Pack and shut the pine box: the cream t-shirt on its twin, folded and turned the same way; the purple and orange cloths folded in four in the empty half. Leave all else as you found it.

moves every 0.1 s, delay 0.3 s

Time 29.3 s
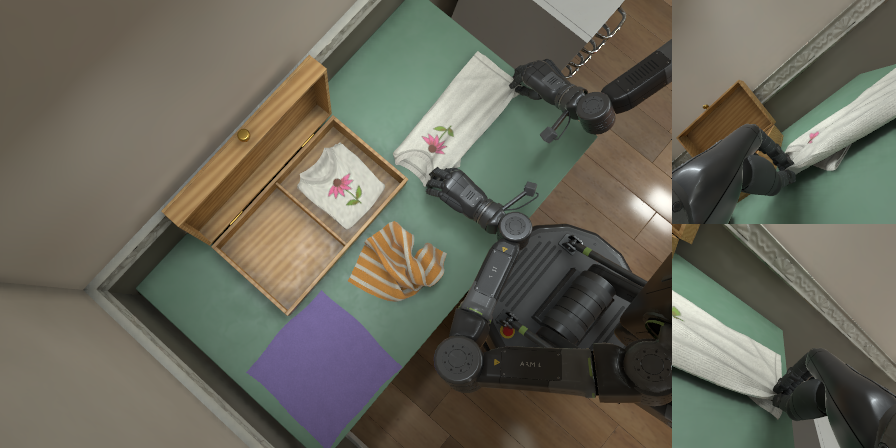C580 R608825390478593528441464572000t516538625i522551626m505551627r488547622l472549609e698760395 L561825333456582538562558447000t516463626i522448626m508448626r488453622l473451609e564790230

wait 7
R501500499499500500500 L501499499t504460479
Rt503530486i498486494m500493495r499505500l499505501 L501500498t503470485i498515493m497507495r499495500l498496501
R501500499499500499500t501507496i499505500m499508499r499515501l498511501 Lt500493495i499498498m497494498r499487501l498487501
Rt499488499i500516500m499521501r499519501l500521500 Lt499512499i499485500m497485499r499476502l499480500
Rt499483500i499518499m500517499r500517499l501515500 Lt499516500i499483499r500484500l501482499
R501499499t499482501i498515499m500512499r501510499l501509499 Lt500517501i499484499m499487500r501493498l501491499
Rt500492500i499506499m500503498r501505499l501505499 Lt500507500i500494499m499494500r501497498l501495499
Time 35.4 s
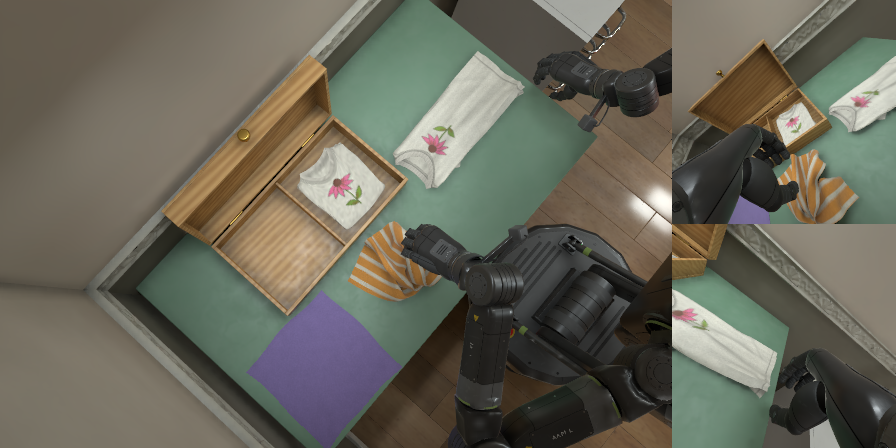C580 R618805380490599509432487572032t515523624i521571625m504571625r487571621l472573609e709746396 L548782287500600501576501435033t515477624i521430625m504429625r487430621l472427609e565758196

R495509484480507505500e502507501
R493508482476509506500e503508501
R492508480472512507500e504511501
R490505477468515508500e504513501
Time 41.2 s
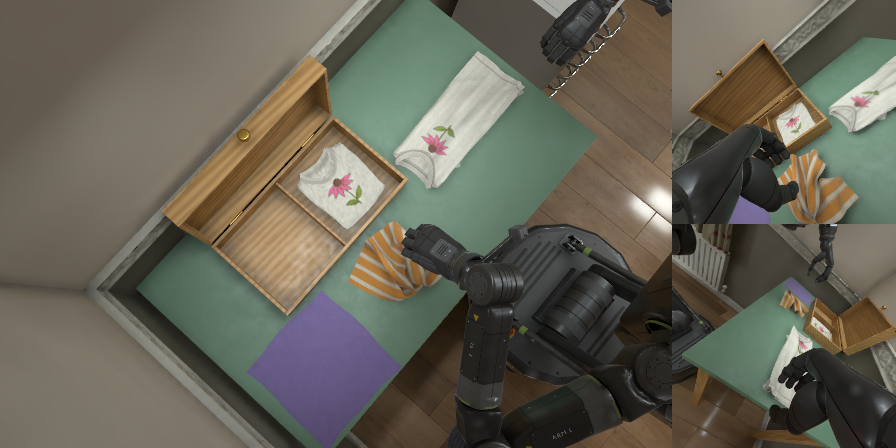C580 R625794397500600500435500424032t515523624i521571625m504571625r487571621l472573609e706774394 L548782288500600501576501435033t515477624i521430625m504429625r487430621l472427609e565758195

Le497525512
Le498523513
Le499525515
Le499532519
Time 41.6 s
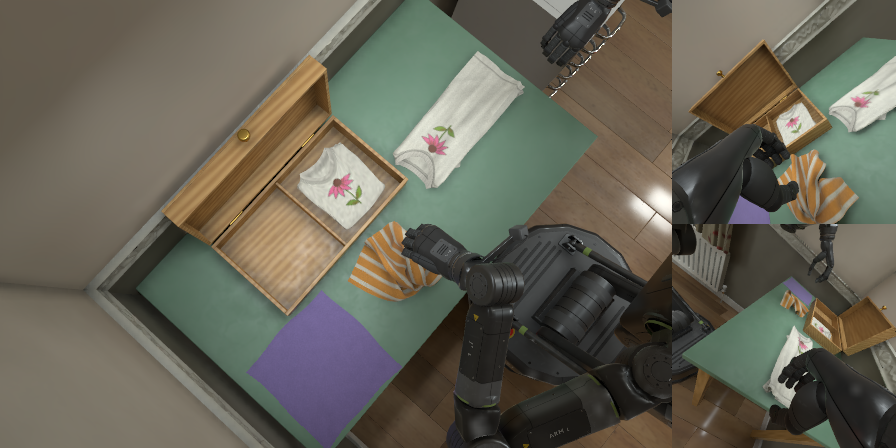C580 R625795397500600500435500424032t515523624i521571625m504571625r487571621l472573609e706774395 L548782288500600501576501435033t515477624i521430625m504429625r487430621l472427609e564765198

Le500536523
Le501530523
Le502530526
Le504531529
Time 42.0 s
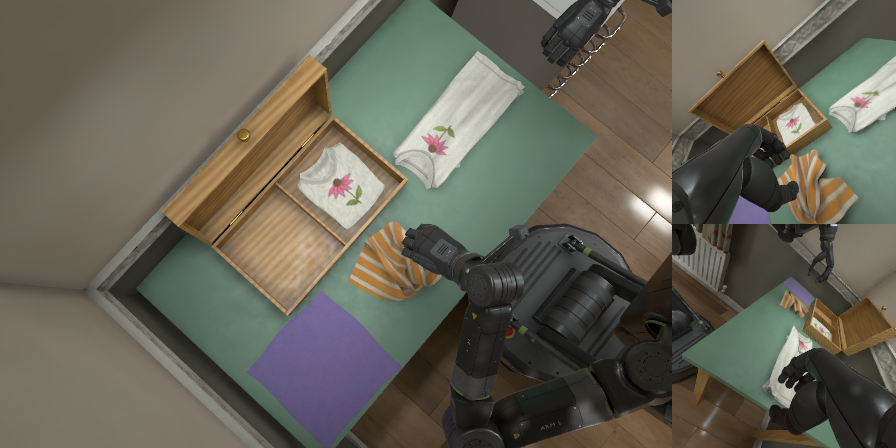C580 R626794397500600500435500424032t515523624i521571625m504571625r487571621l472573609e706774395 L548782287500600501576501435033t515477624i521430625m504429625r487430621l472427609e564776204

Le505531531
Le506524528
hold
hold
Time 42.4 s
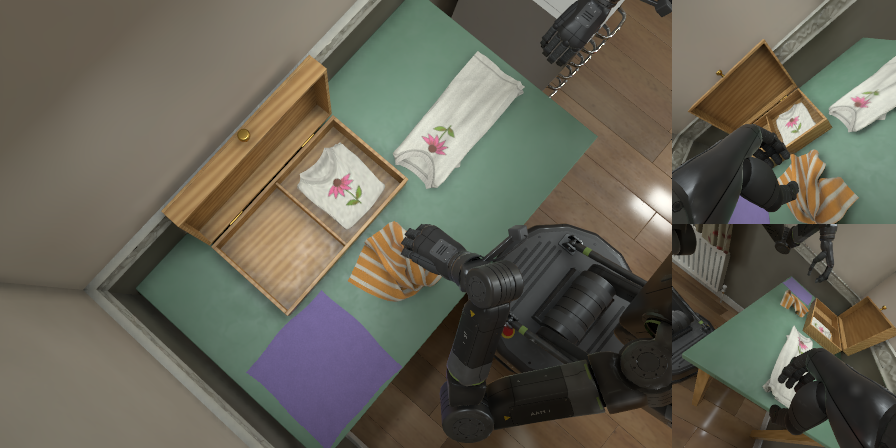C580 R625794397500600500435500424032t515523624i521571625m504571625r487571621l472573609e706774395 L548782287500600501576501435033t515477624i521430625m504429625r487430621l472427609e565788215

hold
hold
hold
B501503500
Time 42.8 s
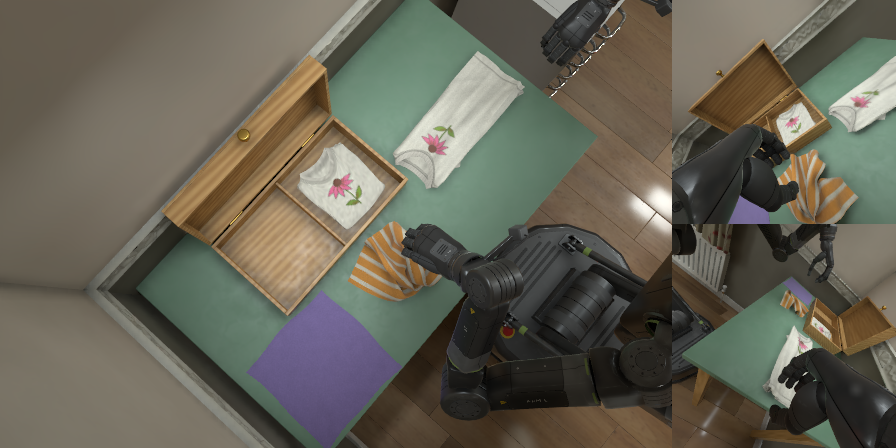C580 R625794397500600500435500424032t515523624i521571625m504571625r487571621l472573609e706774395 L548782287500600501576501435033t515477624i521430625m504429625r487430621l472427609e566791218

B505512500
B511525500
B518539500
B522549500
B525555500
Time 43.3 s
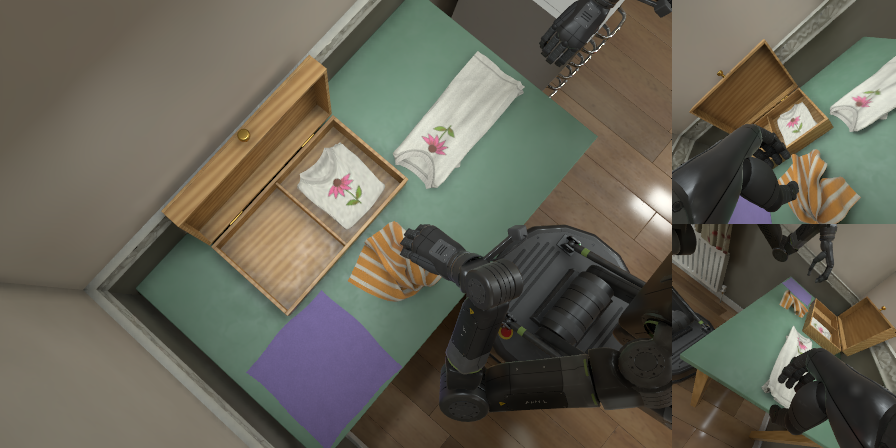C580 R622795396499600500435499424032t515523624i521571625m504571625r487571621l472573609e701774392 L545781286499600500576501435033t515477624i521430625m504429625r487430621l472427609e561791216

L500499500500500500500 B526558499
L503498500 B525557499
B523552499
B519544500
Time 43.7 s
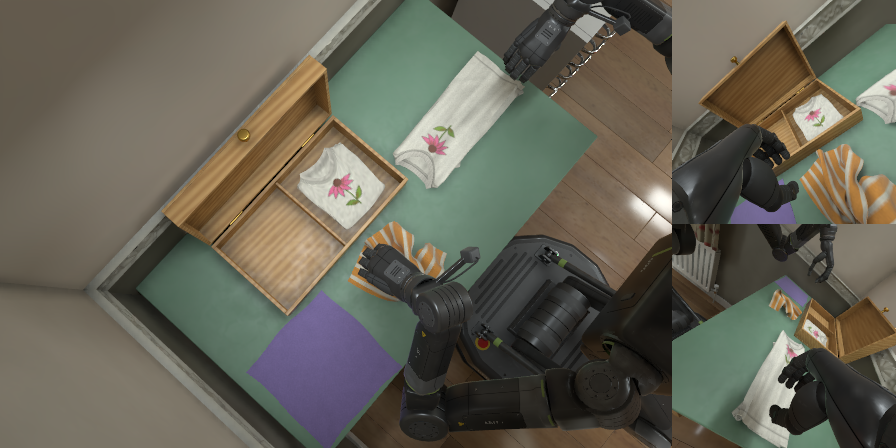C580 R599794385500600500435500424032t515523624i521571625m504571625r487571621l472573609e679774382 L522782275500600501576500435033t515477624i521430625m504429625r487430621l472427609e540791206

B515534500
B509520500
hold
hold
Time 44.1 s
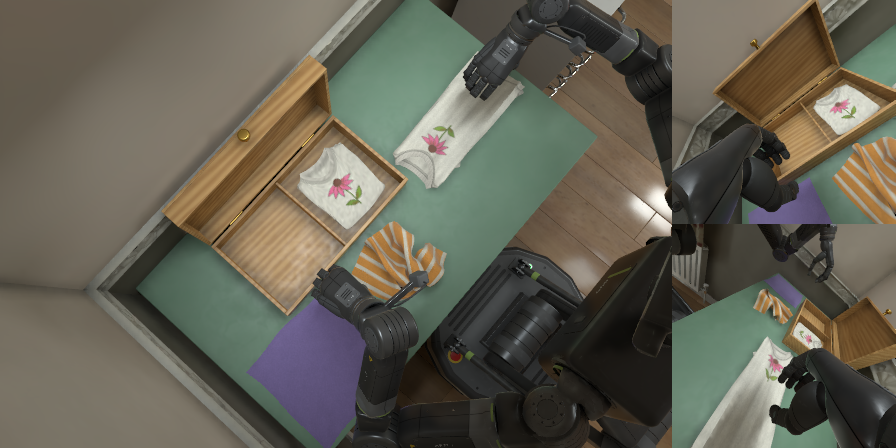C580 R580794376500600500435500424032t515523624i521571625m504571625r487571621l472573609e661774373 L503783266500600501576500435033t515477624i521430625m504429625r487430621l472427609e521791197

hold
hold
L497501498
hold
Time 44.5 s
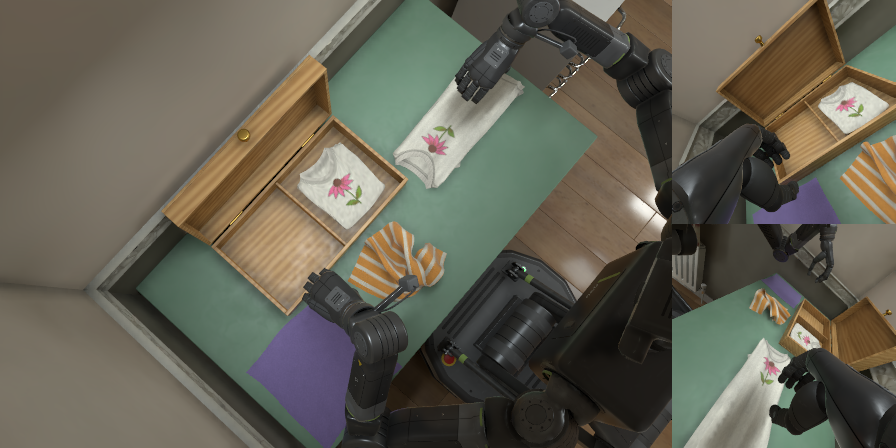C580 R580794376500600500434500425032t515523624i521571625m504571625r487571621l472573609e660774373 L503782266499600500575501434033t515477624i521430625m504429625r487430621l472427609e519791197

hold
hold
hold
hold
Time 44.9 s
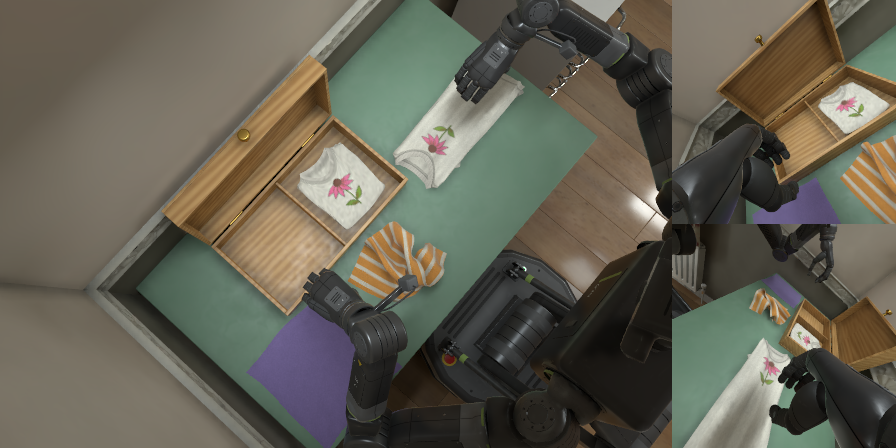C580 R579794375500600500435500424032t515523624i521571625m504571625r487571621l472573609e659774373 L501782266500600501576500434033t515477624i521430625m504429625r487430621l472427609e519791197

R500502498t500499500i500501500m500501500r500501500l500501500
R499505497t500494500i500506500m500506500r500506500l500506500
R498511495
R498516494
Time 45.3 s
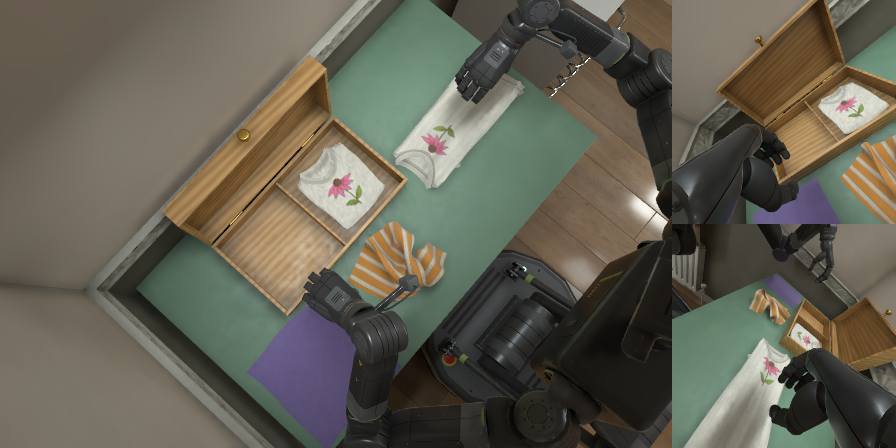C580 R579795375500600500434500424033t515523624i521571625m504571625r487571621l472573609e659774372 L502782266500600501576501434033t515477624i521430625m504429625r487430621l472427609e519791197

R497521492i500501500m500501500
R496524491
R495527490
R494528490
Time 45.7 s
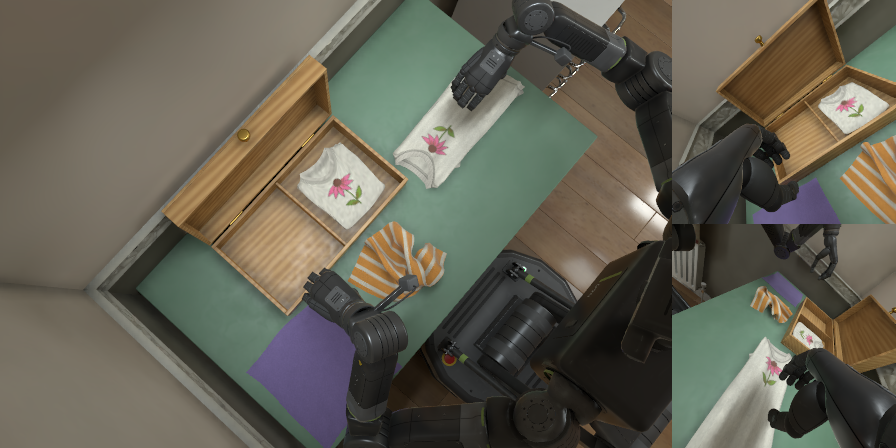C580 R578801373500600500434500425044t515518624i521576625m504577625r487577622l472579609e660777372 L502782266500600501576501434033t515477624i521430625m504429625r487430621l472427609e519791197

R495530491
R497530493
R499530495499500501500
R500528498
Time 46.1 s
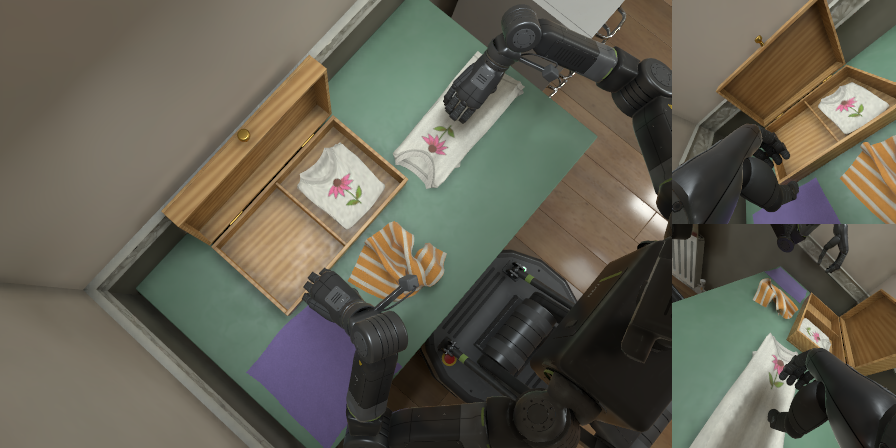C580 R575812370500600500434500425044t515517624i521576625m504577625r487577622l472579609e660783370 L502782266500600501576501434033t515477624i521430625m504429625r487430621l472427609e519791197

R501525500
R501520500
R501514500499500501500
R501509499
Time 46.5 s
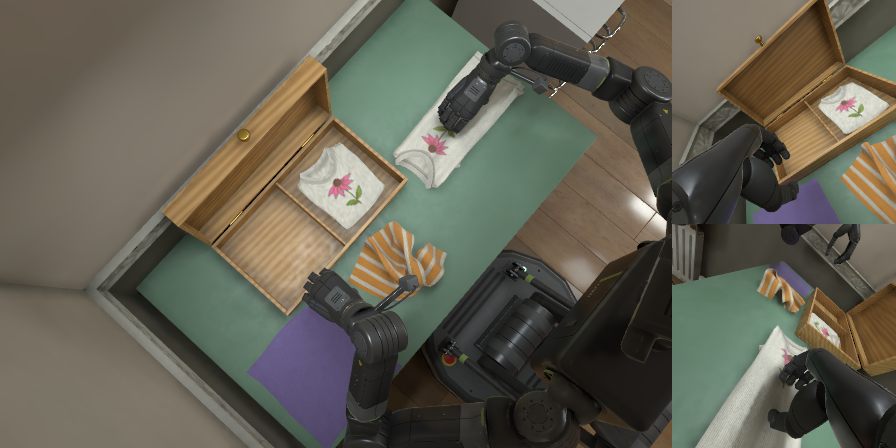C580 R575824369499600499434499424044t515517624i521576625m504577625r487577622l472579609e661788368 L502782266500600501576501434033t515477624i521430625m504429625r487430621l472427609e519791197

hold
R501503500
hold
hold
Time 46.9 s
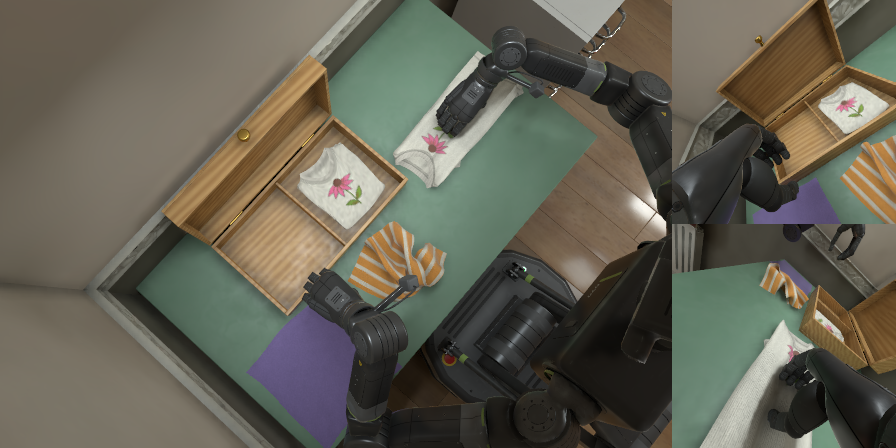C580 R575828368498600498435497424044t515517624i521576625m504576625r487577622l472579609e662790367 L502782266500600501576501434033t515477624i521430625m504429625r487430621l472427609e519791197

hold
Rt500505500i500495500m500495500r500495500l500496500
hold
Rt500505500m500495500r500495500l500496500
Rt500504500i500495500m500495500r500495500l500495500
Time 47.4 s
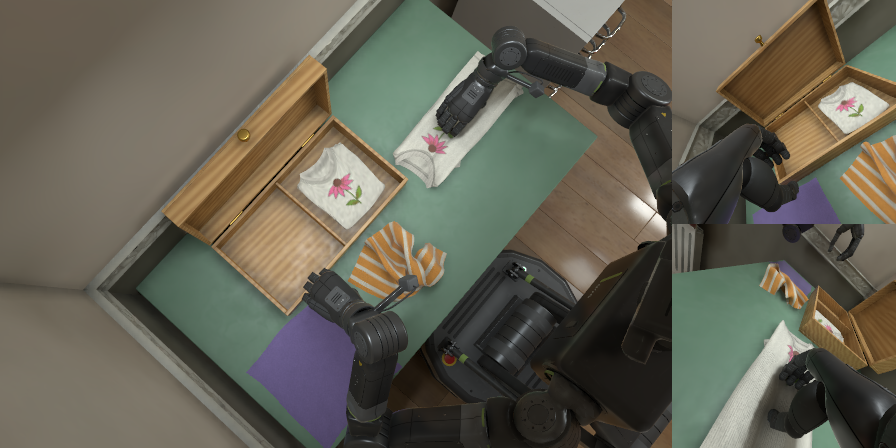C580 R575828368498600497435497424042t515518624i521576625m504575625r487576622l472578609e661790367 L502782266500600501576501434033t515477624i521430625m504429625r487430621l472427609e519791197

Rt500504500i500495500m500495500r500495500
Rt500504500i500495500m500495500r500495500l500495500
Rt500504500i500499500m500495500r500495500l500495500
Rt500504500m500495500r500495500l500495500
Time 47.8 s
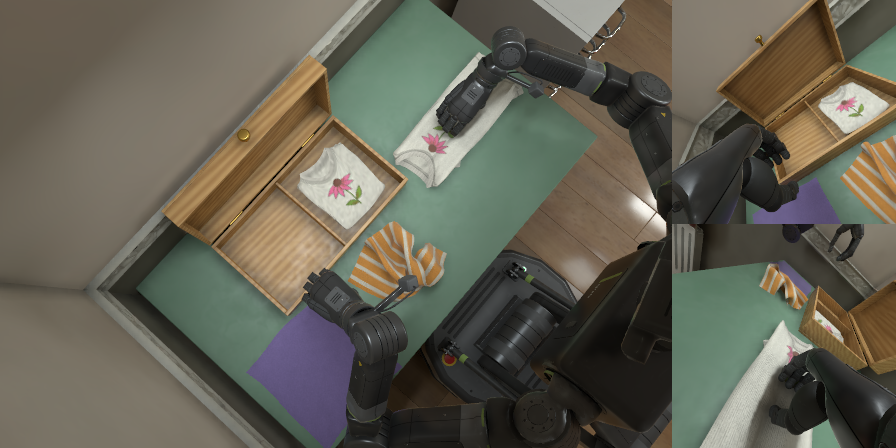C580 R575828368498600497435496424032t515524624i521573626m504568625r487568622l472572609e661790367 L501782266500600501576501434033t515477624i521430625m504429625r487430621l472427609e519791197

Rt500504500m500495500r500495500l501494500
Rt500504500m500495500r500495500l501494500
Rt500504500m500494500r500495500l500494500
Rt500504500m500494500r500495500l500494500
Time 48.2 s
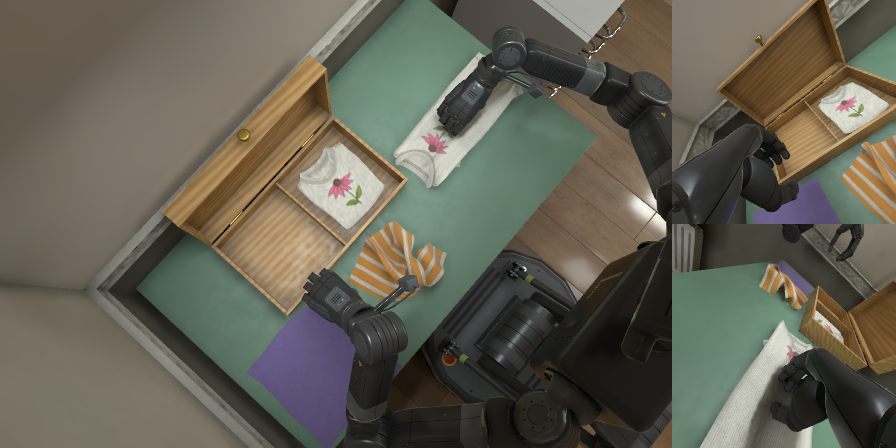C580 R575828368498600497435496424024t515529624i521574626m504562626r487562622l472565609e661790367 L501782266500600501576501434033t515477624i521430625m504429625r487430621l472427609e519791197

Rt500504500m500494500r500495500l500494500
Rt500505500m500494500r500495500l500494500
Rt500505500m500494500r500495500l500494500
Rt500505500m500494500r500495500l500494500
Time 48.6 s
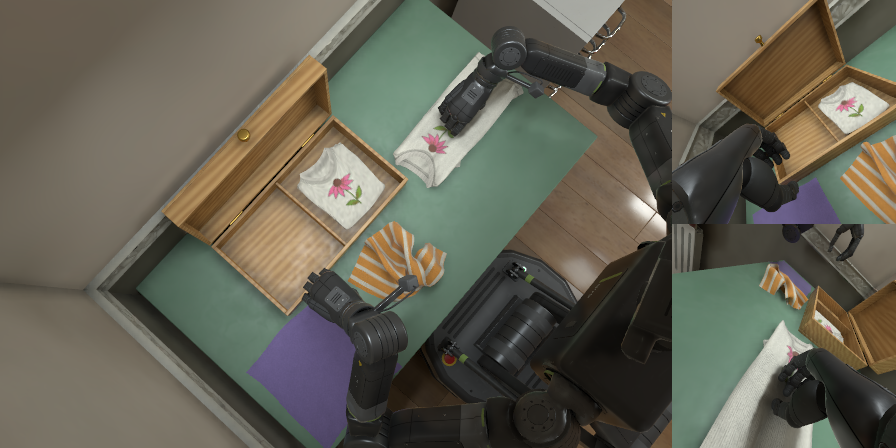C580 R575828368498600497435496424016t515533625i521574626m504555626r487556622l472557610e661790367 L501782266500600501576501434033t515477624i521430625m504429625r487430621l472427609e519791197

Rt500505500m500495500r500495500
Rt499505500m500497499r500496500
Rt499506500
Rt500506499
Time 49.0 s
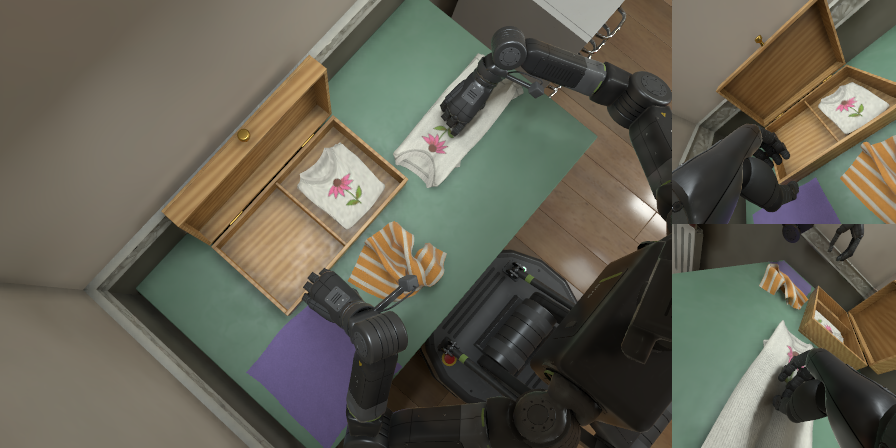C580 R575828368498600497435497424008t516539625i521574626m504548626r487550622l472550610e661790367 L501782266500600501576501434033t515477624i521430625m504429625r487430621l472427609e519791197

Rt500506500
Rt501513495i499492499m501495498r500507500l500507500
Rt502525487i499485496m501491495l500506500
Rt504536480i499477494m501489494r500503500l500503500
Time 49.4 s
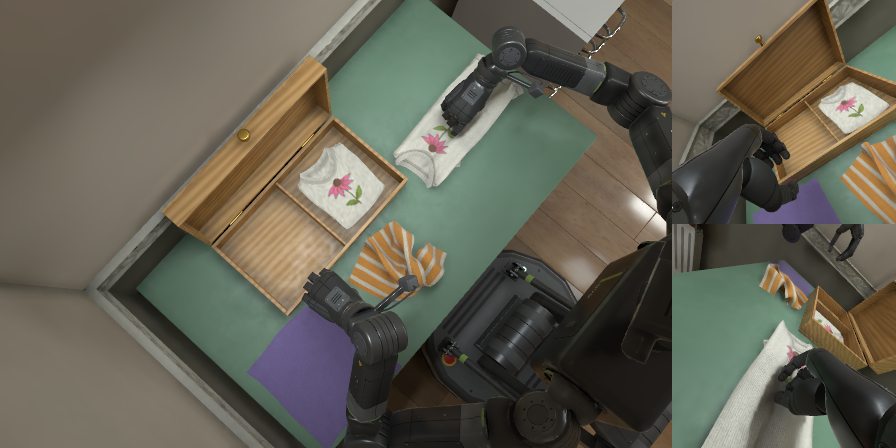C580 R575828368498600497435497424002t516543625i521574626m504548626r487547622l472549610e661790367 L501782266500600501576501434033t515477624i521430625m504429625r487430621l472427609e519791197

Rt502525486
Rt502519489
hold
Rr500499500l500499500
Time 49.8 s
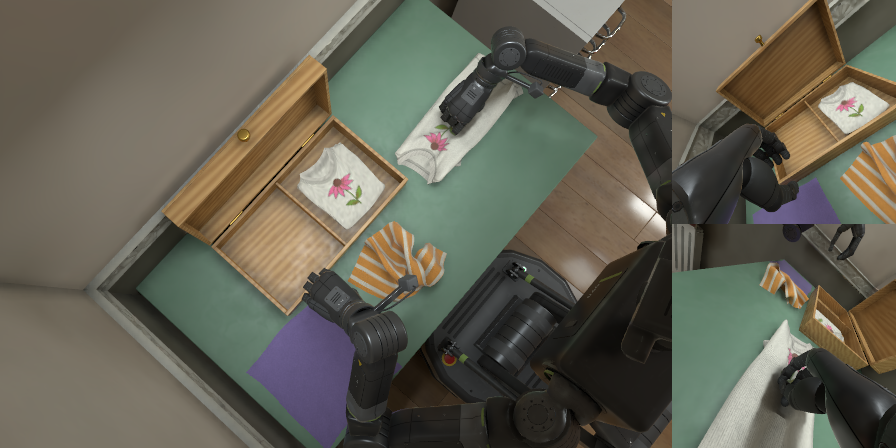C580 R575828369498600498434497425000t517562618i521568625m505540622r487552622l472554610e661790367 L501782266500600501576501434033t515477624i521430625m504429625r487430621l472427609e519791197

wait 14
R502497499
R502493499e500493503
R501487499501500499500
R501482500t502518489
R501479499
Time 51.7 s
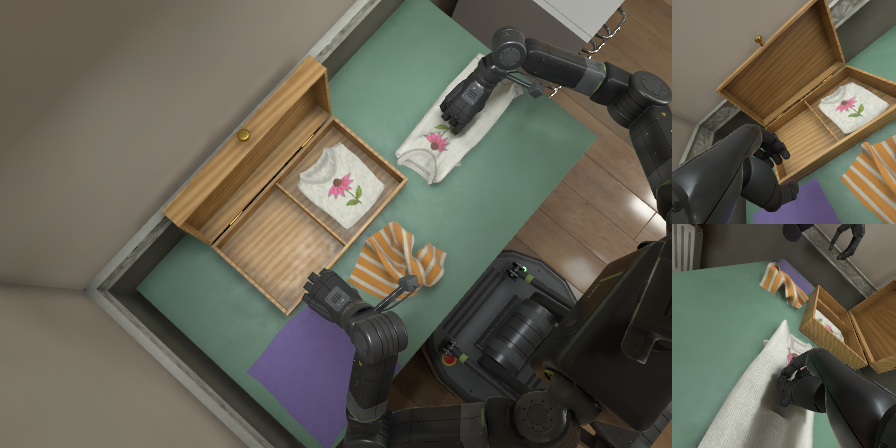C580 R575828369498600498434497425000t517562618i521568625m505540622r487551622l472553610e662789368 L501782266500600501576501434033t515477624i521430625m504429625r487430621l472427609e519791197

R501479499t502518488
R500478499501500500500
R500479499
R500479500t502512490i499484495m500501499
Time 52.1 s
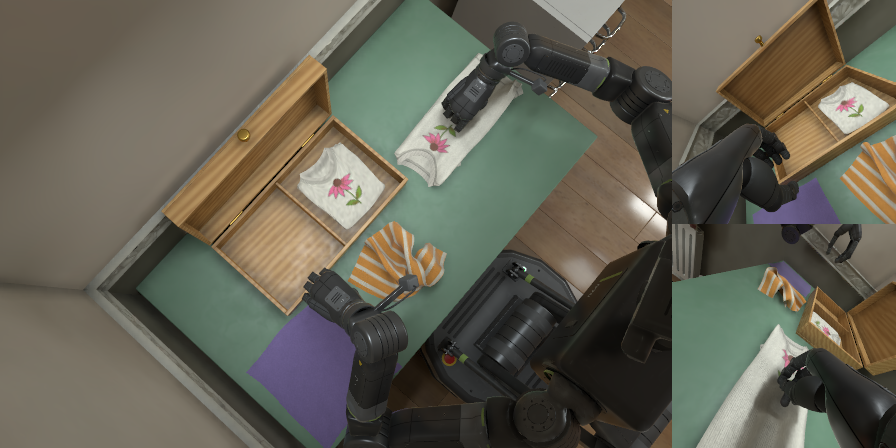C580 R575821369499600499434498425000t517562619i521568625m505540622r487551622l472553610e661786369 L502782266500600501576501434033t515477624i521430625m504429625r487430621l472427609e519791197

R501481500500500499500t501504495i499489498m499504500
R501484499t499496499i500494499m499506501
R501487499t498488503i500499500m499508503
R501493499t498486504i500502501
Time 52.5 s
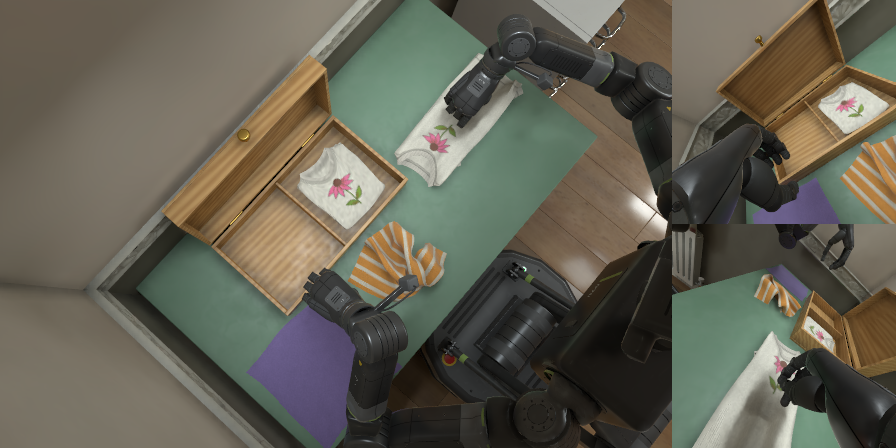C580 R575813369499600500434499424000t517562618i521568625m505541621r487551622l472553610e660783370 L502782266500600501576501434033t515477624i521430625m504429625r487430621l472427609e519791197

hold
Rt498493503
Rt498492503i500495500m500503502
Ri500493500
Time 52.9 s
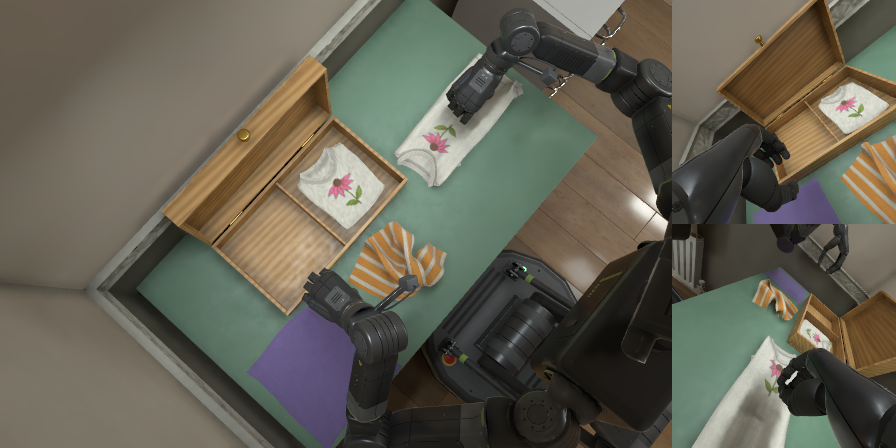C580 R575809368500600500434500424000t517551620i521568626m504547623r487551622l472553610e660782370 L502782266500600501576501434033t515477624i521430625m504429625r487430621l472427609e519791197

Rt498481503i500496500m499514502r500511500l500510500
R500501500t498478502i500504500m499519501r500515500l500514500
R500503500t499478500i500511499m500521500r500519500l501519500
R501504499t500481500i500515500m501518500r500518500l500516500
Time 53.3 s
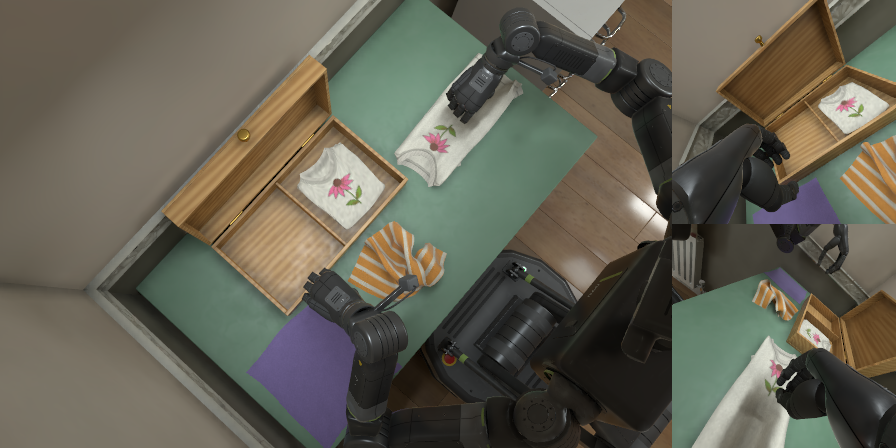C580 R575809369500600500434500424000t516544623i521563626m504550624r487552622l472553610e660782370 L502782266500600501576501434033t515477624i521430625m504429625r487430621l472427609e519791197

R501504499t500482500i500517500m501516500r500519500l499518500
R501504499500500501500t500482500i500517500m500518500r501514500l500519498
R501505500t501487500i500513499m500515500r500515500l501515497
R501505500
